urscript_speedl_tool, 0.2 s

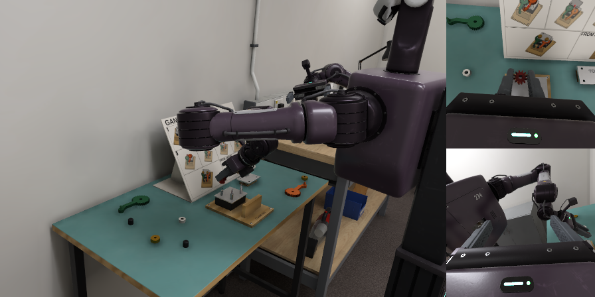R 288 226 1151, -35 7 -94, -88 31 35, 110. L 30 487 1066, -53 73 44, 63 -1 77, 26. Base. Camera 604, 2 35 94, 100 -6 0

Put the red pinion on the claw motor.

speedl(in_tool([-0.001, -0.001, -0.002, 0.00, 0.00, 0.00]), a=5) # right
rq_move(0) # right
speedl(in_tool([-0.037, 0.014, 0.027, 0.12, 0.01, -0.12]), a=5) # left
rq_move(224) # left
set_base([0.000, 0.000, 0.00])
